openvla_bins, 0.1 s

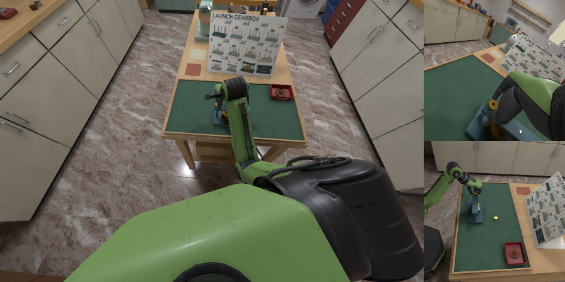R 27 -173 660, -10 42 90, -8 -91 42, 16, tips 13 25 124, 16 69 126, 7 44 69, -10 40 61. Base. Camera 639, 0 -45 -89

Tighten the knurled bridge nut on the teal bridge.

128 128 128 136 133 87 47 128 128 128 128 129 128 128 128 128 128 128 128 128 128 128
